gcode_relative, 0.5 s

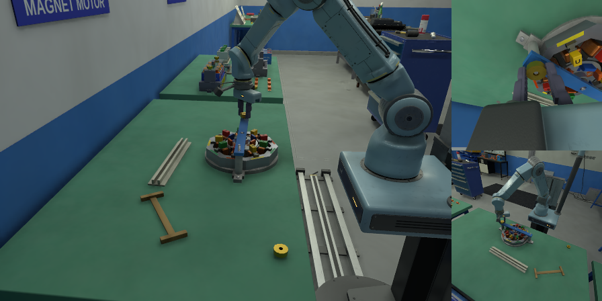R 510 -228 105, 0 0 -100, -68 73 0, 28. Base. Camera 450 920 498, 9 -90 -43, -99 -10 1

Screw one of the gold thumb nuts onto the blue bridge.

G91 G1 X-14.1 Y-2.6 Z-0.2 A0.1 B-0.1 C-62.0 S0.0
